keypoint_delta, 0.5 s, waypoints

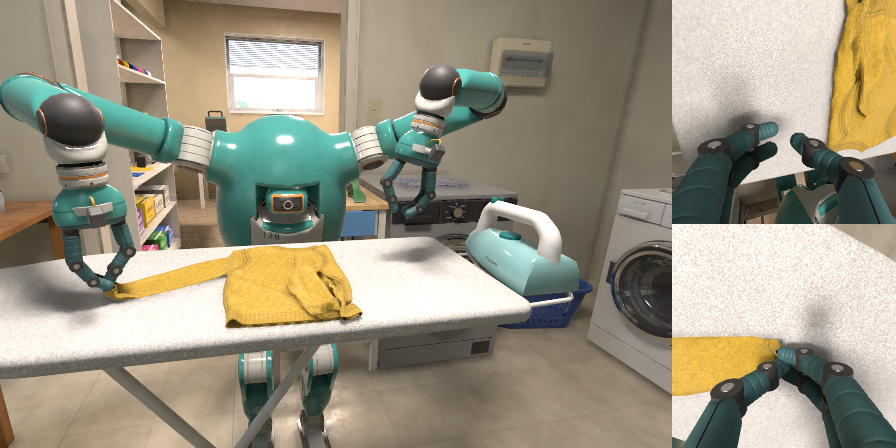R -348 248 533, 3 100 3, -76 5 -65, 0, tips 0 -2 145, 12 1 146, -12 3 147. L 132 169 718, -24 97 -4, -96 -24 -15, 12, tips 0 15 145, 12 -14 146, -12 -14 146. Camera 1165, 1 28 96, 100 -2 0

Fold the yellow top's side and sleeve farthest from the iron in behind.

R531469505502500496499499500t500526483i500481488m500479488 L500500500496499499504501501t500501500i500500500m500500500
